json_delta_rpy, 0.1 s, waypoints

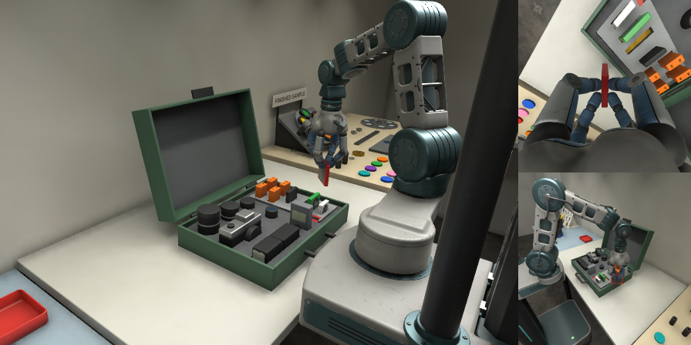R 372 -338 157, 0 0 -100, 100 0 0, 17, tips 0 -17 157, 19 0 157, 0 19 157, -18 0 157. Base. Camera -92 680 563, 53 -76 -38, -81 -58 4

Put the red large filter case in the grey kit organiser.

{"arm": {"position": {"x": 4.7, "y": 27.9, "z": 20.0}, "rotation": {"roll": 0.0, "pitch": 0.2, "yaw": -13.0}, "grip": 0.02, "thumb": {"thumb_x": 0.0, "thumb_y": 9.5, "thumb_z": -4.3}, "index": {"index_x": -13.7, "index_y": 0.0, "index_z": -6.2}, "middle": {"middle_x": 0.0, "middle_y": -14.5, "middle_z": -7.2}, "ring": {"ring_x": 13.3, "ring_y": 0.0, "ring_z": -6.2}}, "base": {"forward": 0.1, "left": 0.0, "turn_left": 0.0}}
